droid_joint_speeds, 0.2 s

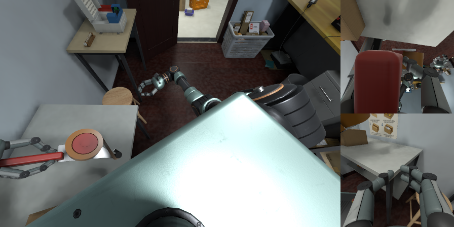R joints 26 12 57 93 -94 -17, 548 -117 64, 3 99 -14, 99 -1 15, 13, tips 0 -15 145, 12 14 146, -12 15 147. L joints 17 61 125 109 -110 -156, 338 268 249, -21 -48 -85, 90 -43 2, 16, tips 0 18 145, 12 -16 147, -12 -15 146. Torso joints 647. Base. Camera 106 -33 627, 36 -24 -90, -54 -84 0

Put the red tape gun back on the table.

[0.01, -0.01, -0.05, -0.01, 0.00, -0.05, 0.89, 0.000, 0.000, 0.000, 0.000, 0.000, 0.000, 0.000, 0.000, 0.000, -0.03, -0.02, 0.00, -0.04, 0.01, -0.02, 0.99, 0.000, 0.000, 0.000, 0.000, 0.000, 0.000, 0.000, 0.000, 0.000, -0.096, 0.000, 0.000, 0.00]
